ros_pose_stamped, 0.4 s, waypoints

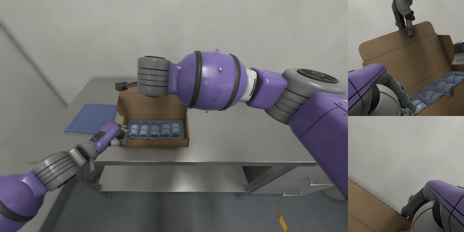R 580 55 226, 41 0 -91, 91 0 41, 13, tips 15 32 124, 23 60 125, 6 62 125, -10 40 66. L 452 175 76, 43 -36 -83, -83 22 -52, 0, tips 15 -42 124, 24 -50 126, 7 -50 126, -10 -41 61. Base. Head 0 47. Camera 171 0 498, 68 0 -73, 0 -100 0
right_pose: {position: {x: 0.5798, y: 0.0550, z: 0.2264}, orientation: {x: 0.690, y: 0.693, z: 0.147, w: 0.149}}
right_gripper: {position: 0.0133}
right_thumb: {thumb_x: 0.0153, thumb_y: 0.0325, thumb_z: 0.1244}
right_index: {index_x: 0.0235, index_y: 0.0597, index_z: 0.1254}
right_middle: {middle_x: 0.0063, middle_y: 0.0618, middle_z: 0.1251}
right_ring: {ring_x: -0.0098, ring_y: 0.0400, ring_z: 0.0656}
left_pose: {position: {x: 0.4522, y: 0.1751, z: 0.0761}, orientation: {x: -0.558, y: 0.777, z: -0.284, w: 0.071}}
left_gripper: {position: 0.0000}
left_thumb: {thumb_x: 0.0150, thumb_y: -0.0422, thumb_z: 0.1239}
left_index: {index_x: 0.0235, index_y: -0.0503, index_z: 0.1255}
left_middle: {middle_x: 0.0069, middle_y: -0.0505, middle_z: 0.1255}
left_ring: {ring_x: -0.0099, ring_y: -0.0412, ring_z: 0.0608}
base: {forward: 0.0000, left: 0.0000, turn_left: 0.000}
head: {pan: 0.001, tilt: 0.819}

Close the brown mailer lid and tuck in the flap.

right_pose: {position: {x: 0.5801, y: 0.0546, z: 0.2239}, orientation: {x: 0.678, y: 0.681, z: 0.195, w: 0.197}}
right_gripper: {position: 0.0000}
right_thumb: {thumb_x: 0.0154, thumb_y: 0.0393, thumb_z: 0.1244}
right_index: {index_x: 0.0235, index_y: 0.0505, index_z: 0.1256}
right_middle: {middle_x: 0.0063, middle_y: 0.0539, middle_z: 0.1251}
right_ring: {ring_x: -0.0098, ring_y: 0.0400, ring_z: 0.0657}
left_pose: {position: {x: 0.4520, y: 0.1753, z: 0.0655}, orientation: {x: -0.559, y: 0.776, z: -0.283, w: 0.069}}
left_thumb: {thumb_x: 0.0207, thumb_y: -0.0794, thumb_z: 0.1016}
left_index: {index_x: 0.0177, index_y: -0.0301, index_z: 0.1147}
left_middle: {middle_x: 0.0038, middle_y: -0.0313, middle_z: 0.1131}
left_ring: {ring_x: -0.0099, ring_y: -0.0422, ring_z: 0.0583}
base: {forward: 0.0000, left: 0.0001, turn_left: 0.000}
